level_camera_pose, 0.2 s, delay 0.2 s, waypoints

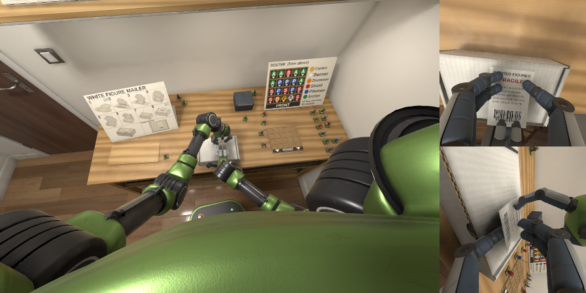R 14 850 348, -3 50 87, -2 -87 50, 21, tips 0 -18 143, 12 19 146, -12 20 146. L 9 863 422, -1 100 1, 100 1 9, 33, tips 0 25 145, 12 -25 147, -12 -25 146. Base. Head -12 66. Camera 950, 0 91 41, 100 0 0
R504712337497550587498413550021t500500500i500500500m500500500 L502716355499600501600501509033t500500500i500500500m500500500 B500500500 E500500

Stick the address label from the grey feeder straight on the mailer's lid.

R504712337497550587498413550036t500484502i500501500m500501500 L502718355498600500600502510040t500507502i500501501 E503500
